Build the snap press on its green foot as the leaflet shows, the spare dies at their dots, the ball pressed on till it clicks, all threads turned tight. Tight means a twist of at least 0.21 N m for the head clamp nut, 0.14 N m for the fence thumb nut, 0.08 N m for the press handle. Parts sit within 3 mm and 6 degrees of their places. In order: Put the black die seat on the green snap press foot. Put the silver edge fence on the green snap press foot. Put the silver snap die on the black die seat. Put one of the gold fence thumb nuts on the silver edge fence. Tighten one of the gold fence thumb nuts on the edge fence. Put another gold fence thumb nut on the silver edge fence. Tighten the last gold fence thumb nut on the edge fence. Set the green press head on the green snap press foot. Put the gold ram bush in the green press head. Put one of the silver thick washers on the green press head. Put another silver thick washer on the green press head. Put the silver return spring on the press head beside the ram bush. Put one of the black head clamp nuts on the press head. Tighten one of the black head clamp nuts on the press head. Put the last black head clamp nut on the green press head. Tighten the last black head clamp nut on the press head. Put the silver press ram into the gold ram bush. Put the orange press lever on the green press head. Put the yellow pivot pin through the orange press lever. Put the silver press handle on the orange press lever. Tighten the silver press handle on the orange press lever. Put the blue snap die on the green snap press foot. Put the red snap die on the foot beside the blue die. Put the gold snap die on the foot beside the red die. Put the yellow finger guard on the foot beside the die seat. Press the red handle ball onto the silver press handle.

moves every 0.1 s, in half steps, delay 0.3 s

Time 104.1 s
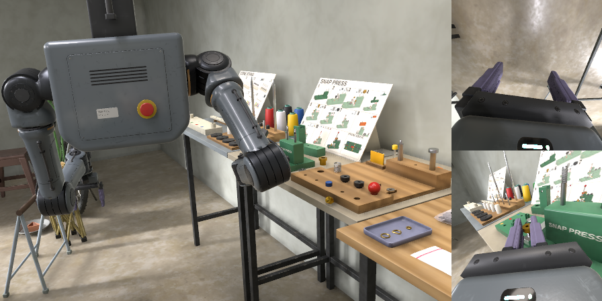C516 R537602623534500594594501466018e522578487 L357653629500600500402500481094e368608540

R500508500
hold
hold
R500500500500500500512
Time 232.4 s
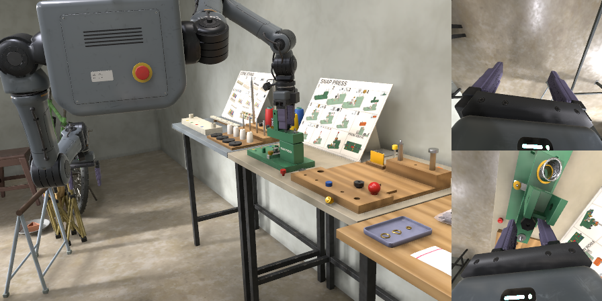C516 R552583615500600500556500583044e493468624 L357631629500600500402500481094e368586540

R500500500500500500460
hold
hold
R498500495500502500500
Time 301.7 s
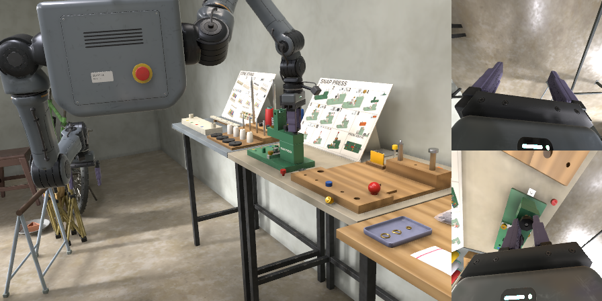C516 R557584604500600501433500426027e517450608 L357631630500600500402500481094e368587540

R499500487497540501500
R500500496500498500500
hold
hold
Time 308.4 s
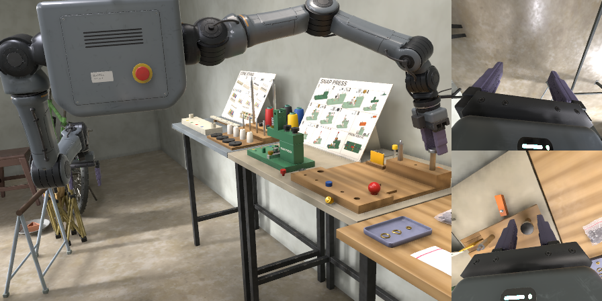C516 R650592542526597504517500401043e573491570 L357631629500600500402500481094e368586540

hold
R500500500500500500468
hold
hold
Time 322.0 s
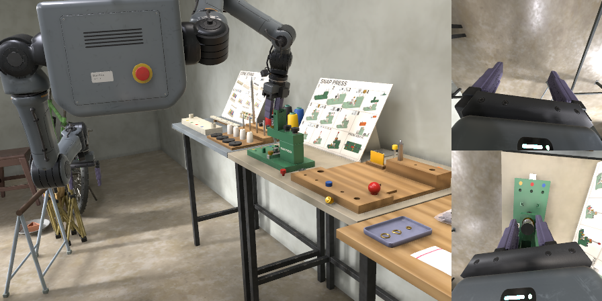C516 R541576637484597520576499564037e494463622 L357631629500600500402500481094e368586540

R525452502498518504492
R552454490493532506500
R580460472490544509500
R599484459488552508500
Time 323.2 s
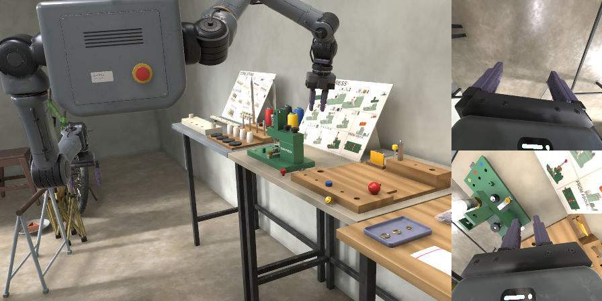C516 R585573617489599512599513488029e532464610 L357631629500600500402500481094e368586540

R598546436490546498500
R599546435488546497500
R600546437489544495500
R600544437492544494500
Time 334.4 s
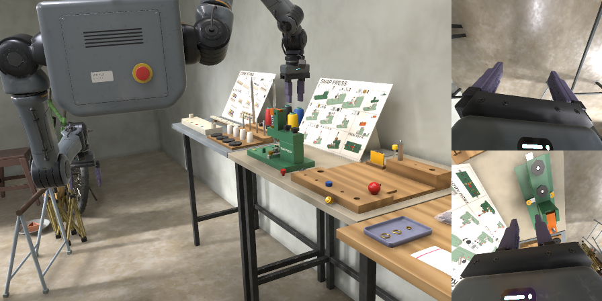C516 R564563626497600505404499472034e516439597 L357631629500600500402500481094e368586540

R606542458507522499500
R606542457509522500500
R608544458510522498500
R609546461510522498500
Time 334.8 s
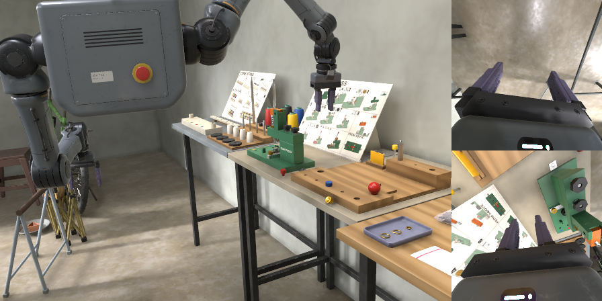C516 R592573615497599511400498491034e542450591 L357631629500600500402500481094e368586540

R609548467510524498500e568576465
R609550476512524497500e563586467
R609552487513524495500e559588456
R600552507514524493500e552588453
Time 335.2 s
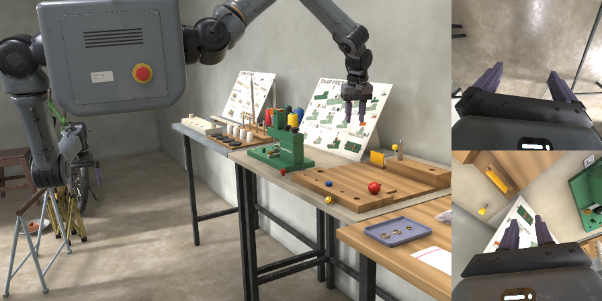C516 R616583606500598518400498508034e559466582 L357631629500600500402500481094e368587540

R587550526516524494500e537592466
R563536535513520495500e522574481
R540522533509514495500e515550487
R522510525506508496500e507526494
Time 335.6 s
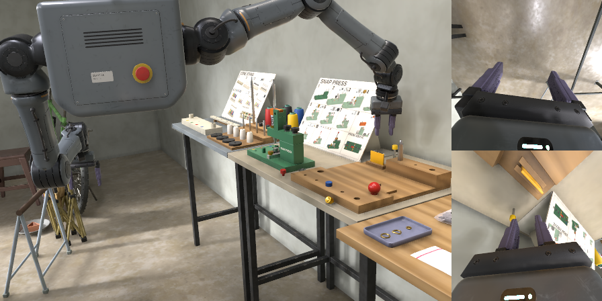C516 R636593604506597526403499524034e569481574 L357631629500600500402500481094e368586540

R509502510
R503500503
hold
R501500503
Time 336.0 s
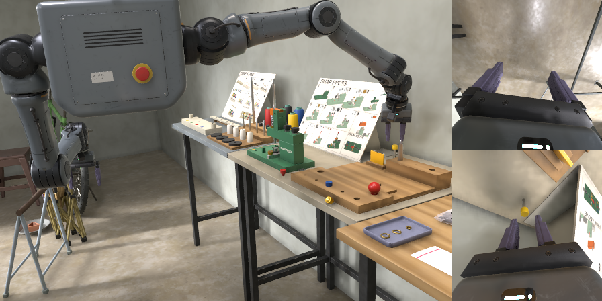C516 R646599610511594531406500535034e573494571 L357631629500600500402500481094e368586540

hold
hold
hold
R500508500
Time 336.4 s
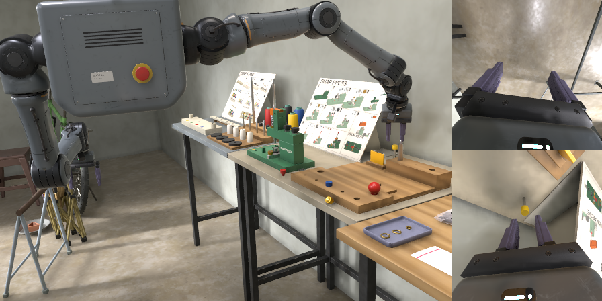C516 R647599610512594532406500535034e573494571 L357631629500600500402500481094e368586540

R500518500
R499524497502502501500
R498522499
R500518500
R502512501
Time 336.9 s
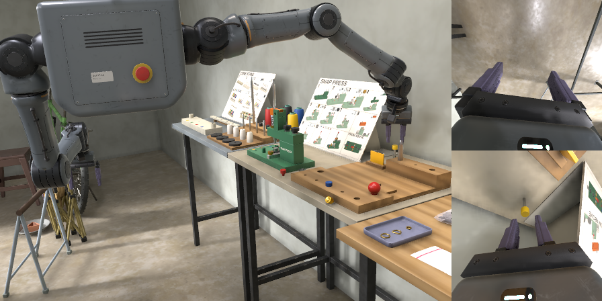C516 R647602610512594532406500535034e573497570 L357631629500600500402500481094e368586540

R500508500
R500502500
hold
R500500500500500500466
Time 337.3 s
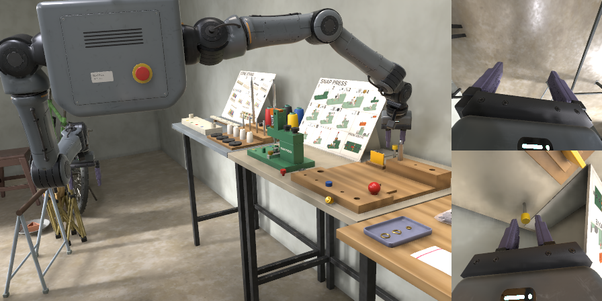C516 R647606610512594533406499535034e574499569 L357631629500600500402500481094e368586540

hold
R500500500
hold
hold
hold
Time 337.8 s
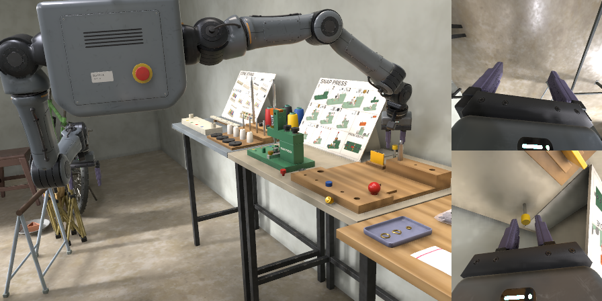C516 R647606610512594532406499535026e574499569 L357631629500600500402500481094e368586540

hold
hold
R498488499498498499500
R496476494496494500500
R491470485491490505500
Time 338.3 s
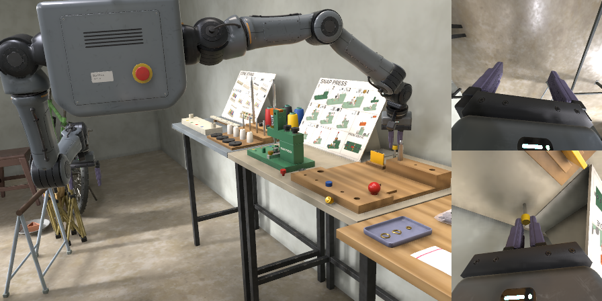C516 R647606610512594532406499535016e574499569 L357631629500600500402500481094e368586540

R484468477486486507500
R475466472483482510500
R469462471479478513500
R462456468475472513500
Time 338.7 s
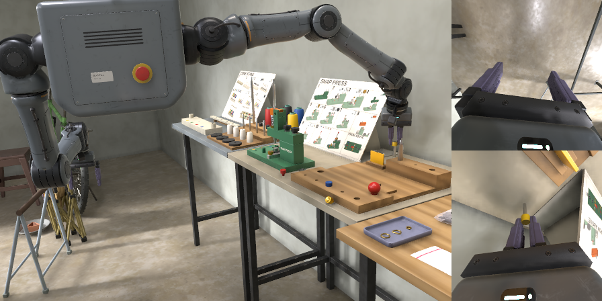C516 R645601608508596528405499530016e573494571 L357631629500600500402500481094e368586540

R456450465469468515500
R449446467465466515500
R446444465462464516500
R443442466461464518500
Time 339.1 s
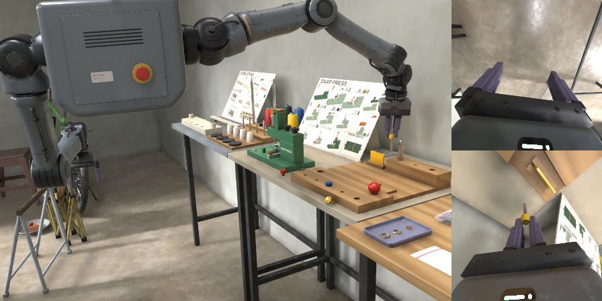C516 R638591601496599512401495512016e569485576 L357631629500600500402500481094e368586540

R445442467461464520500
R446442469461464520500
R445444471461464520500
R446444474461466520500
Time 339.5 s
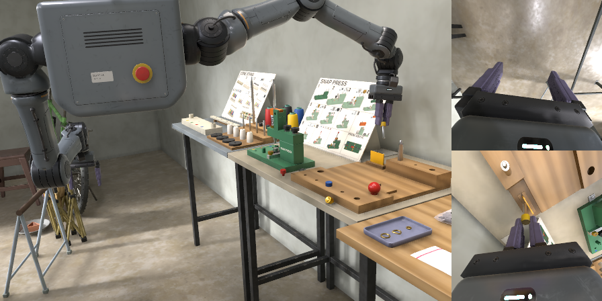C516 R626579593485597481402483488016e561477588 L357631629500600500402500481094e368586540

R448444475459468519500
R451444476459468519500
R452442479461468520500
R452444479461470520500
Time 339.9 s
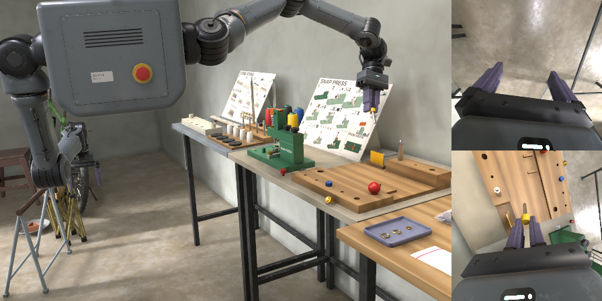C516 R614566587482584450412464471016e550475602 L357631629500600500402500481094e368586540

R453444482459470519500e428542564
R454444486456472520500
R455444489456472520500
R457446489458474521500
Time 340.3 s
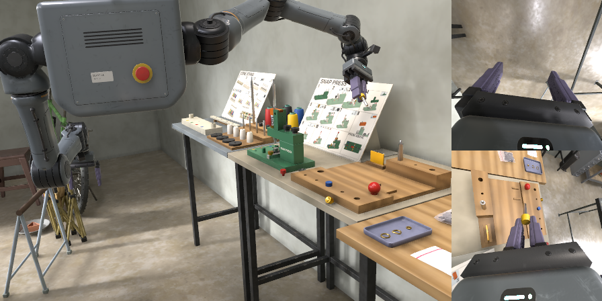C516 R604553582487563423426442465016e534480617 L357631629500600500402500481094e368586540

R456446491458476521500
R456446496455478522500
R456448500455480522500
R457450503455482522500
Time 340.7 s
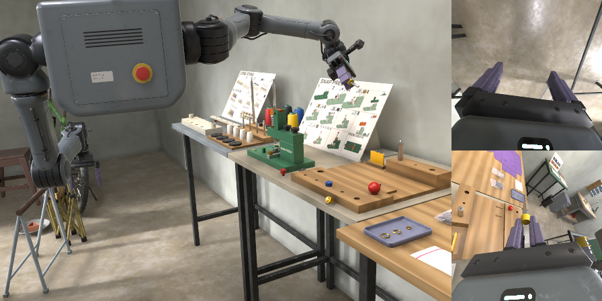C516 R594541580498534406443422473016e515496628 L357631629500600500402500481094e368586540

R456452507454484521500
R454454510454486521500
R453458512454486521500e428640450
R454462515452488520500
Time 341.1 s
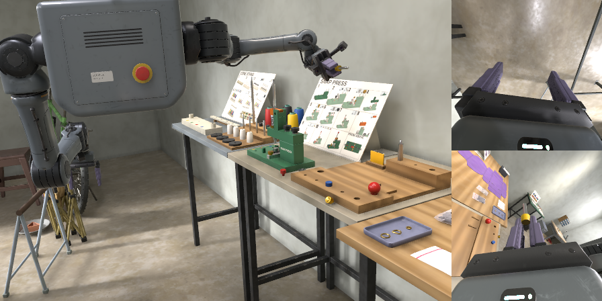C516 R584529580510501401460408495016e496523629 L357631629500600500402500481094e368586540

R453466516452488520500
R454470519452490520500
R454476519452492520500
R456484520452492518500
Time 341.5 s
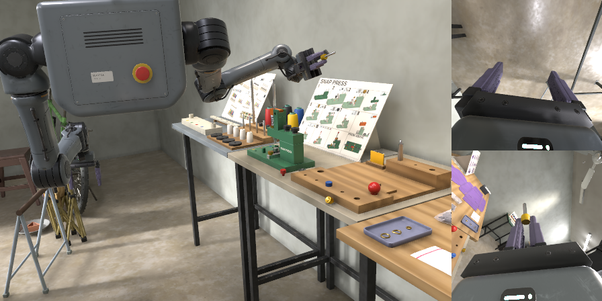C516 R574520583523469408474407525016e482554614 L357631629500600500402500481094e368586540

R457492523451492517500e492590365
R459500523451492517500e499574359
R462508522449494517500
R463516523450494515500
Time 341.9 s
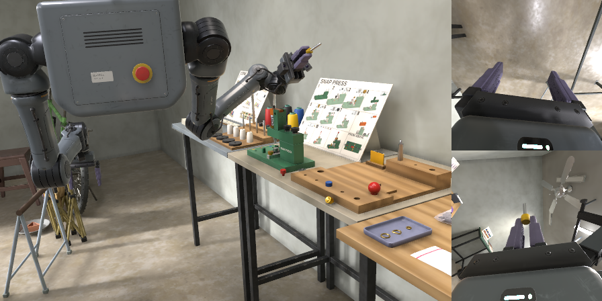C516 R563515588536443426485419556016e477577586 L357631629500600500402500481094e368587540

R465522524450494515500
R465528524450496513500e509516371
R467534525450496513500e516506376
R471540526450494513500e520496382
